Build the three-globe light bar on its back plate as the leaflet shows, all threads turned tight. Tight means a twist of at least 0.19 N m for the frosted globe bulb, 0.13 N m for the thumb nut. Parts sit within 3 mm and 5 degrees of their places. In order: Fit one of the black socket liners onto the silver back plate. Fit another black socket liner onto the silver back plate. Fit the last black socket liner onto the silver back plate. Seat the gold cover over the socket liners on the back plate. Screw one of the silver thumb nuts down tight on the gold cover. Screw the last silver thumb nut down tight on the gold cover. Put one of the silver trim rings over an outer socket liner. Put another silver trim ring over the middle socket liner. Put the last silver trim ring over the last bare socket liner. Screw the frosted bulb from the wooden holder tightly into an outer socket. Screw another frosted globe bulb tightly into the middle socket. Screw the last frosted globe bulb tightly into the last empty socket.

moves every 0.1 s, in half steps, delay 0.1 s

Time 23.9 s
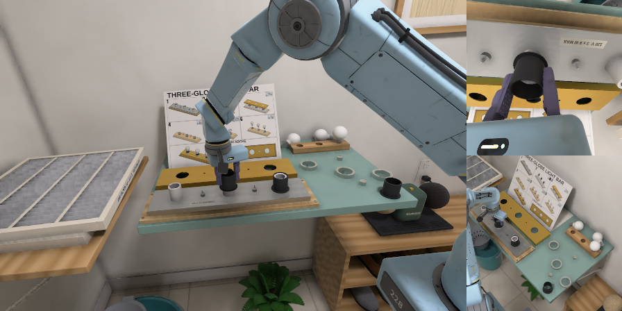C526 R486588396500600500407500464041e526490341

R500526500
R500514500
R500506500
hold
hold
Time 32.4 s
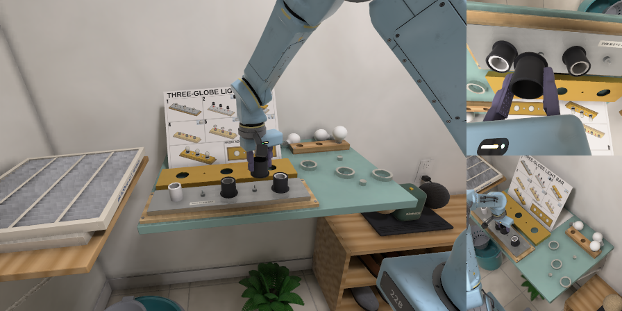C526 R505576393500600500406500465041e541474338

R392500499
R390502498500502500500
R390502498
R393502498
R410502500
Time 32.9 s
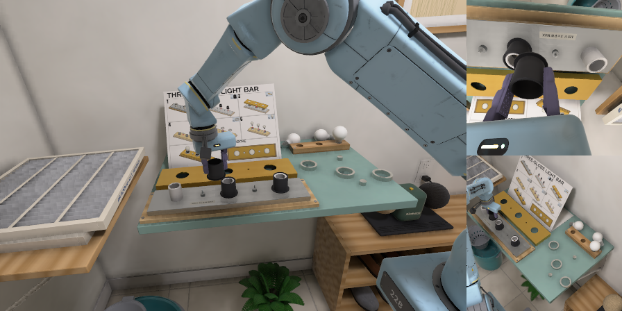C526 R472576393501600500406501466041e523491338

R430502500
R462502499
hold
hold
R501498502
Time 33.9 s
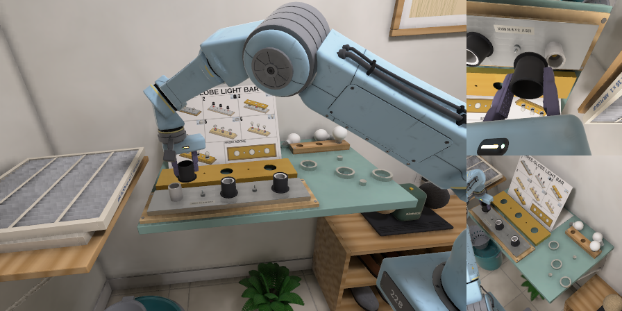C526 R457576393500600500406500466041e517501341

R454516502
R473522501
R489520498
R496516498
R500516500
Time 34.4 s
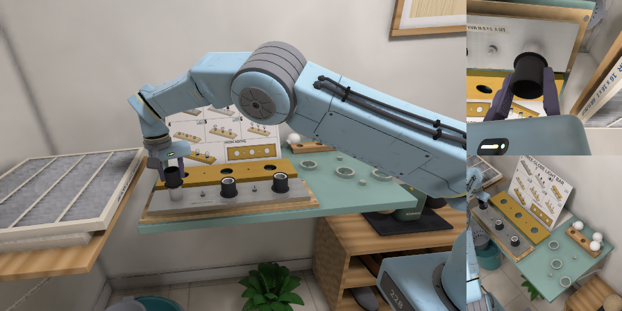C526 R448581393500600500406500466041e512513344

R500518500
R500524500
R500534500
R500538500
R500536500
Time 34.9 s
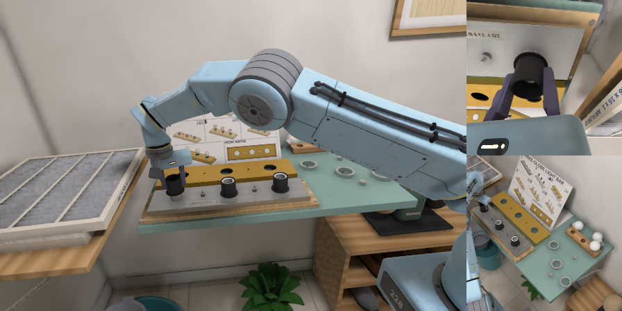C526 R448588393500600500406500466041e511515344

R500526500
R500516500
hold
R500502500
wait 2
R500502500500500500510
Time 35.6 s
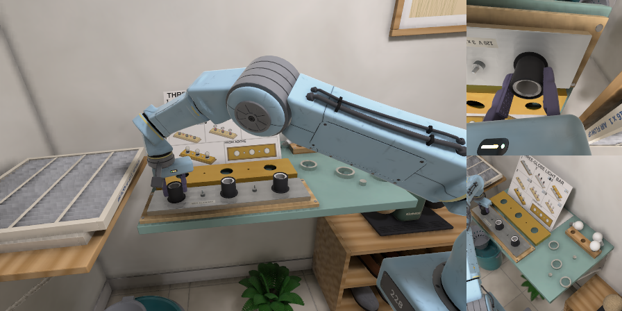C526 R448593393500600500406500466041e510518345

hold
hold
hold
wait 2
R497500500
R494494499
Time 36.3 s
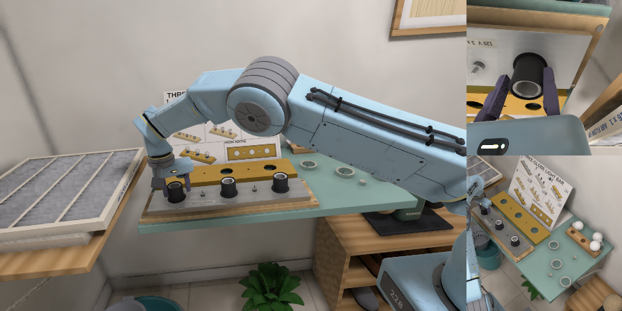C526 R448593393500600500406500466051e510518345

R494468499
R503442500500494500496
R530444507500470500500
R559460518500446500500
R579480531498434501500
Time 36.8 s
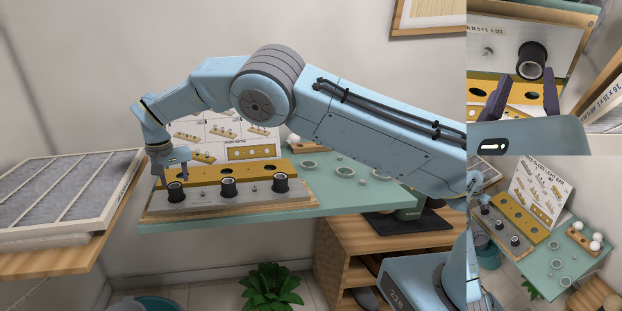C526 R452583394500600501413500451047e515507345

R587496539500430500500
R591508544500430500500
R592512548500430500500
R594514554500430500500
R592514558500430500500
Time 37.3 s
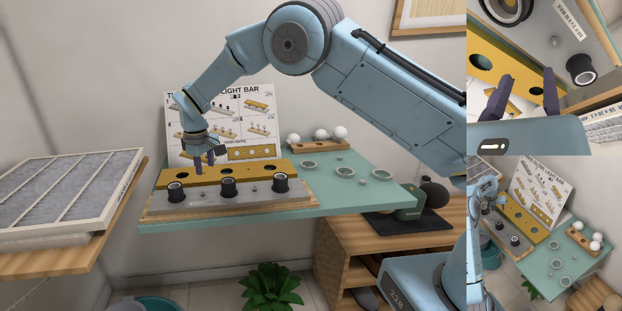C526 R474583404499600500455500411047e526496353

R584512557501436502500
R571510551501444502500
R541504531500468500500
hold
hold
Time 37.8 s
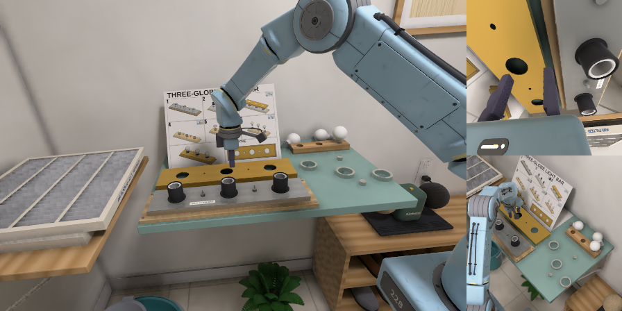C526 R494585418499600499506500400047e540491365

R500500500502500499500
hold
R497504500500500500500
R488520501
R479536499
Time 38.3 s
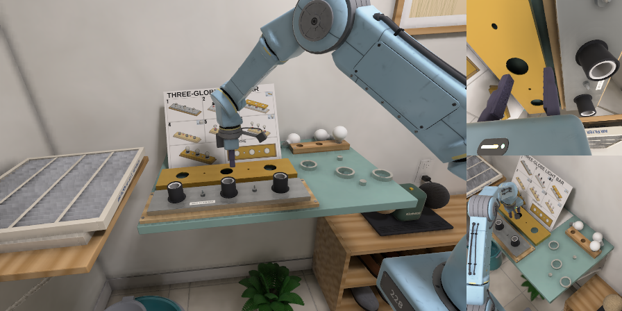C526 R494586417500600500507500400047e539491365

R476550498
R483554498
R493544500
R497528500500500500493
R500514503
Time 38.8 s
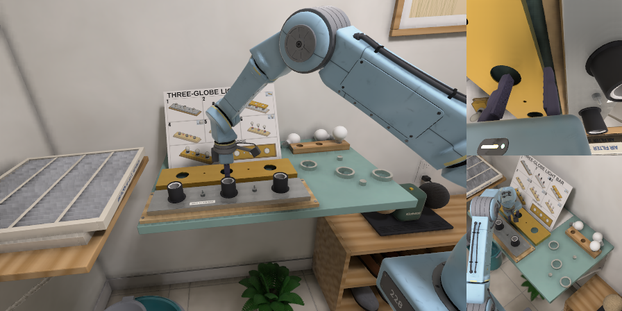C526 R489598417500600500507500400047e534500368

R499504506
R501500504
hold
R501500502500500500460
hold
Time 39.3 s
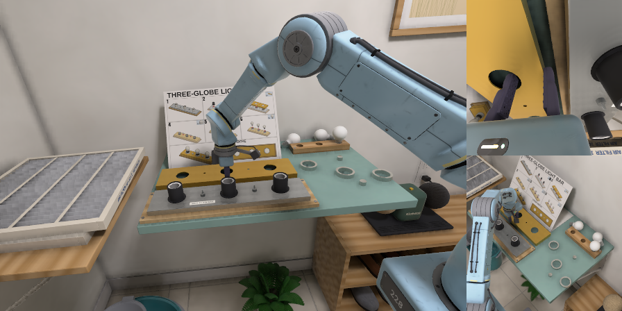C526 R489599418500600500507500400038e534501369

hold
hold
hold
hold
R500476500
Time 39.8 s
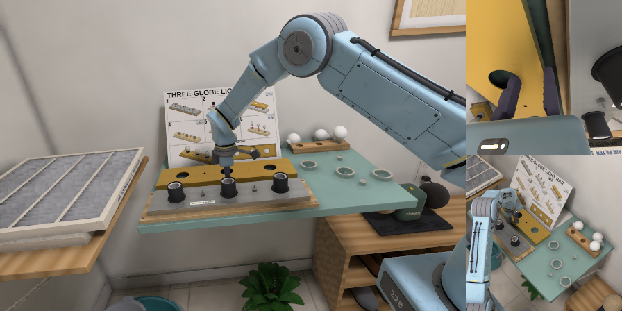C526 R489599418500600500507500400033e534501369

R500448497
R500426480503500500500
R501418462
R502430453
R503452458
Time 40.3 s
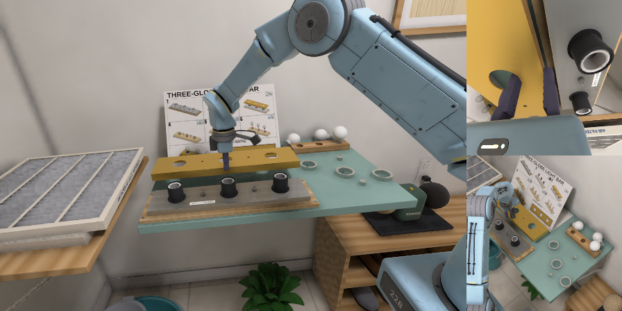C526 R489584413500600500507500400033e537492363

R502476473500502500500
hold
hold
hold
R507498477503498500500
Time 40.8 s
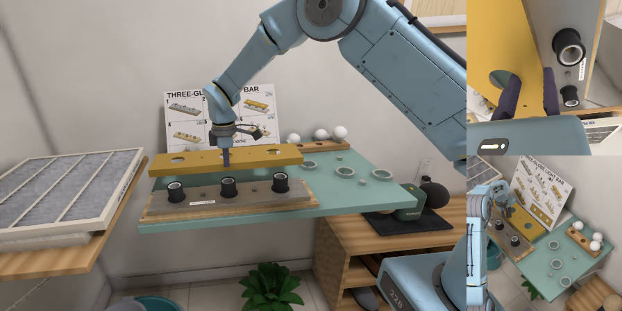C526 R490580408500600499506499400033e539486358

R519498453
R527496437
R530498434
R530500430
R528504434
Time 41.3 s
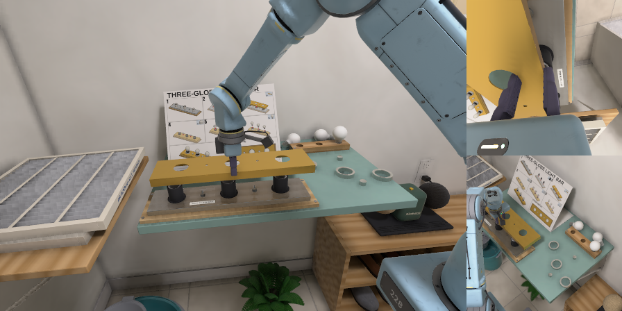C526 R496580393499600500507500400033e543479351

R519518453
R512530473
R504528489
R502516496
R500508500
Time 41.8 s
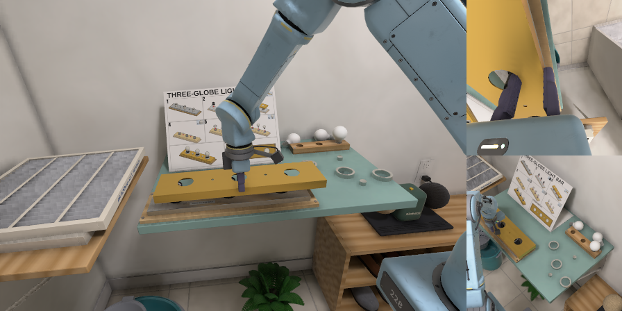C526 R499586384500600500507500400033e543477347

R498506501
hold
hold
R500498500
hold
hold
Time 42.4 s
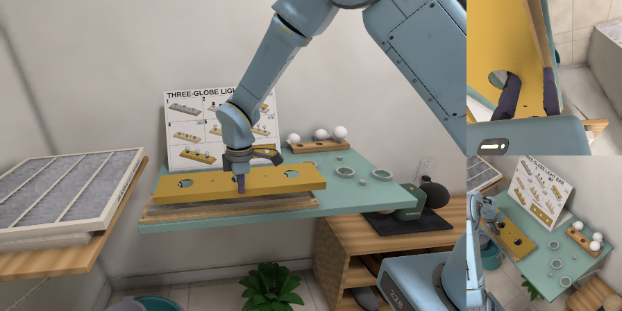C526 R499587384500600500507500400033e543477347

hold
R500498500
hold
hold
hold
R500500500500500500510
R500500500500500500508
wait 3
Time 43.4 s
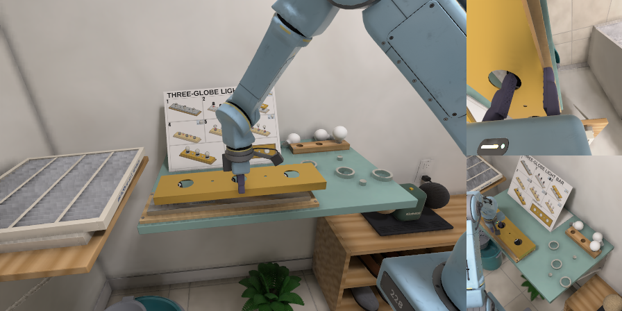C526 R499587384500600500507500400041e543477347

hold
R502488499
R502480496504500499500
R501486494523500500500
R500498493540500503500
R501504492542500503500
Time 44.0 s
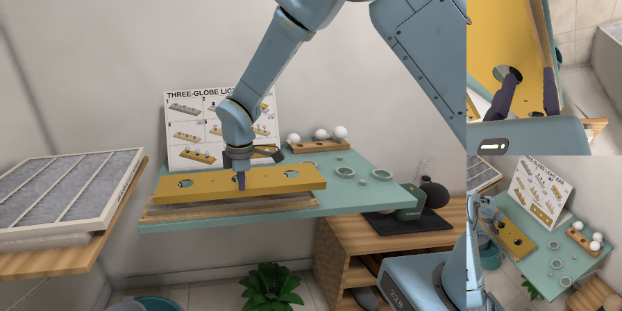C526 R500584384500600507507507400042e543475342

R502506496540500503500e473500428
R499506496540500503500
R501506494537500502500e458518409
R500506493537500502500e452530401
R500506497537500502500
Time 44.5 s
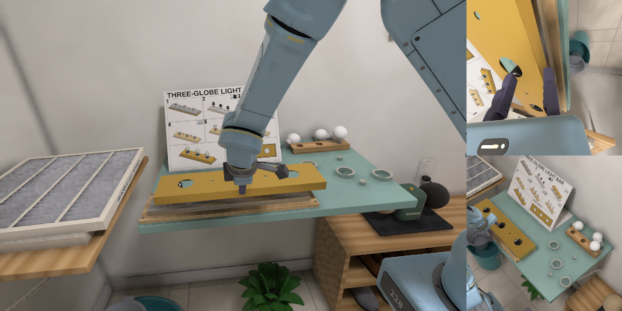C526 R500586381497589546506546411041e532477315

R499508496537500502500e441566372
R498506494537500502500e443586365
R501506494537502502500
R499506496538502504500
R500508497538500504500
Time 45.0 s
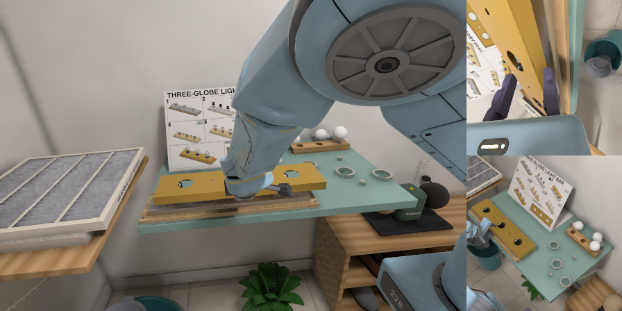C526 R500587380496571571505571430041e519495286

R499508496537500502500
R499508496537500502500
R500508497538500504500
R500510497538500504500
R500510497540500503500
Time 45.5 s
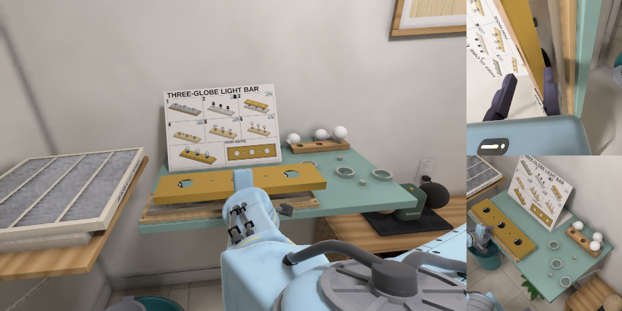C526 R499589379494542591503591458041e514535258

R500510500540500503500
R500512503540500503500
R501512504537500502500
R500508507526500501500
R500506507516500501500e512550509
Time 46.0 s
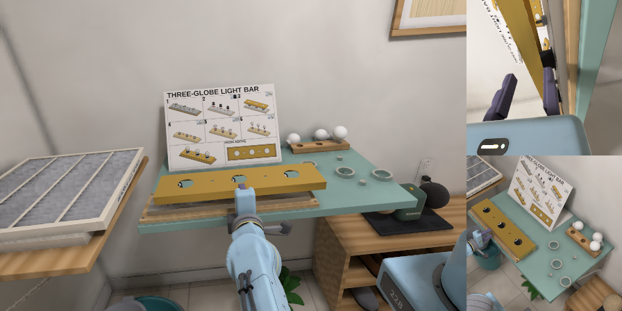C526 R499592379493506600501600494041e521578249

hold
R500500503
hold
R500500500
R500500503500500500494
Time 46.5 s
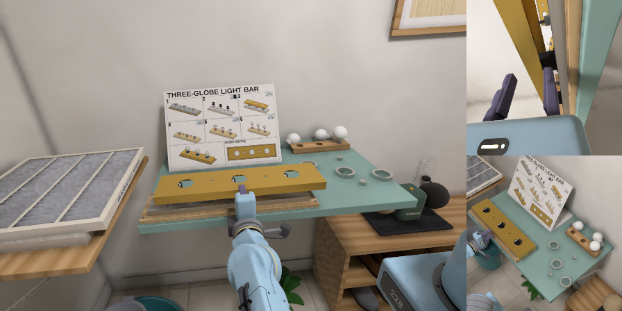C526 R499593381493499600500600501041e523585250

R501500512
R502500519500500500492
R499498518
R498496511502500499496
R499496506
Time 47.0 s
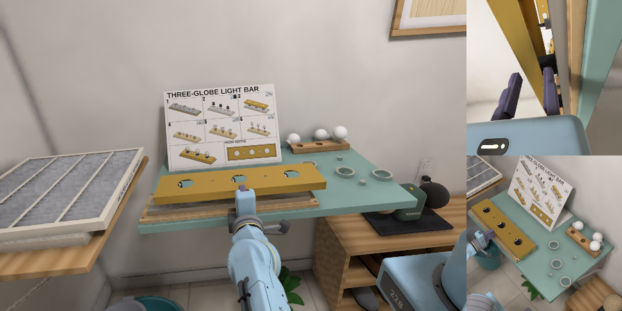C526 R499592384493499600500600501031e521586253

R501494502
R500496500
hold
hold
R500500500500500500471
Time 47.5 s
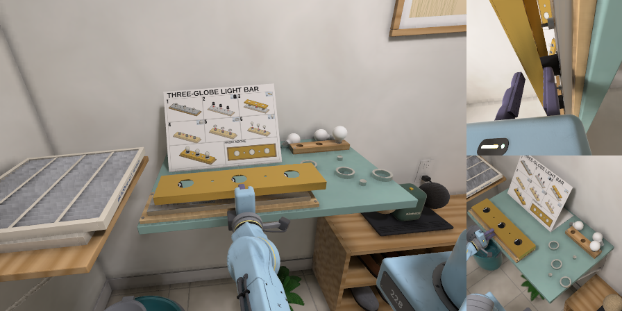C526 R499592385493499600501600501029e521586253

hold
hold
hold
hold
hold
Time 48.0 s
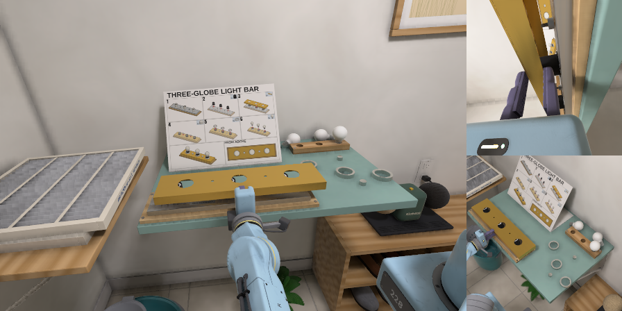C526 R499592385493499600501600501024e521586253

R500492500494500499500
R499484498487500500500
R486480498486500498500
R473480498487500500500
R466486498491500502500
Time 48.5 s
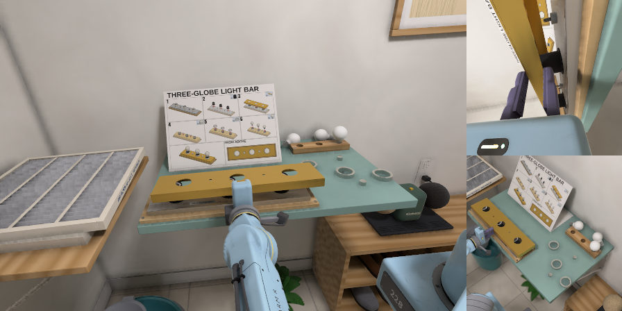C526 R497589384493509599502600491024e518576253

R467494500494500502500
R477504500
R489510498
R496510495
R500508493
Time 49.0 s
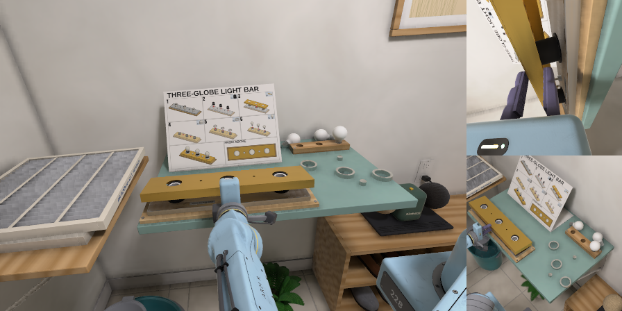C526 R491590384493514599501599486024e514566255

R502510493507500500500
R500512497510500500500
R500508500
hold
hold
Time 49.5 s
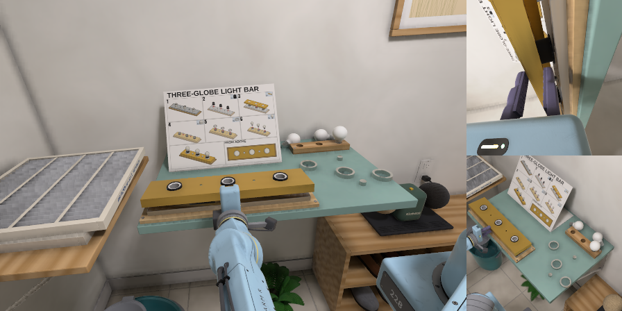C526 R491592383493510599501599490024e516571254

hold
R500500500504500499500
R501504502507500500500
R500508503508500501500
R500508503508500501500
R498508501507500500500
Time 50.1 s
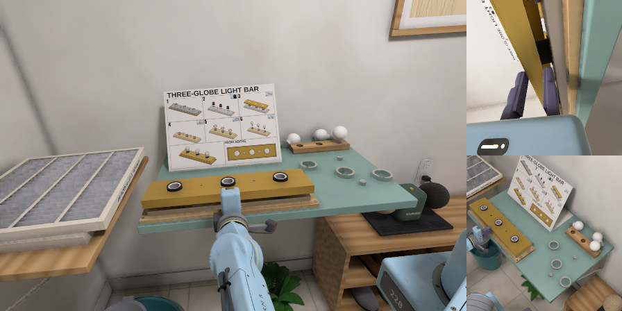C526 R491594384494507600501600493024e516575254

R500508500507500500500
R501508502
R501508502
R500510500
R499510498500500500500
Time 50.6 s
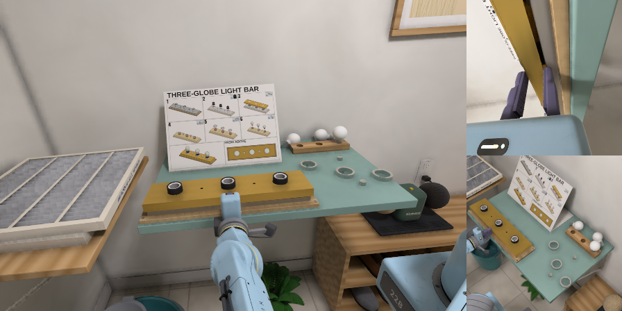C526 R491597384494504600502600496024e518580255

R499508498498500501500
R500506500497500500500
hold
hold
R502500499500500500510
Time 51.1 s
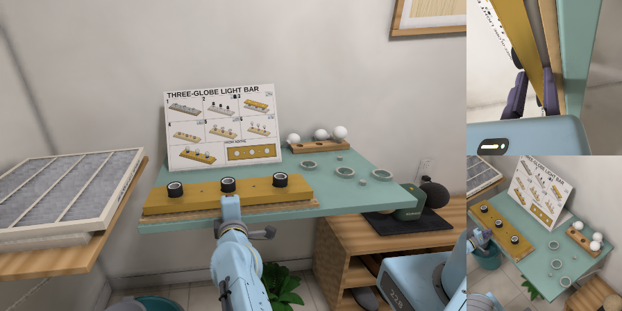C526 R491598384493507600502600494024e517579255

R502500499500500500504
hold
R500500500
R500500500500500500503
R501500494
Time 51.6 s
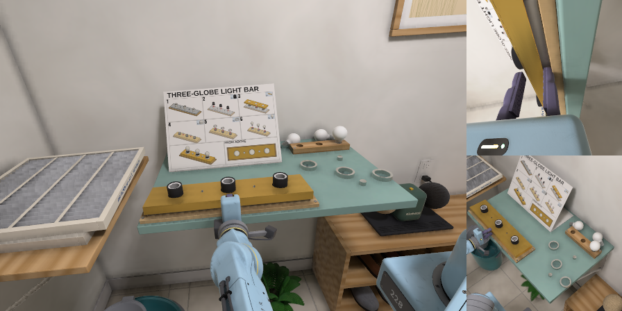C526 R491598384493507600502600493028e517579255

R502500489
R501496482490500500500
R500490480479500499500
R501486484470500497500
R503484490465500497500
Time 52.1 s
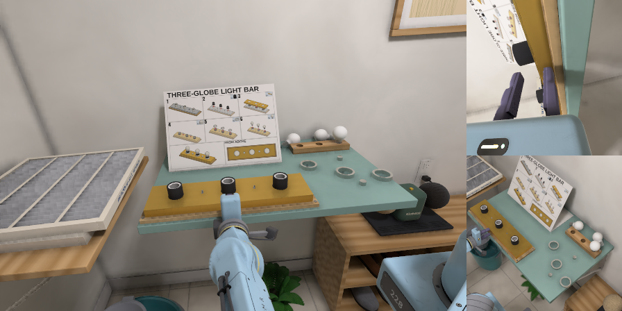C526 R491597379493520598502598480031e515563253

R503482490462500496500
R502482493462500496500
R503482498463502498500
R503484500463502498500
R502484499462500496500
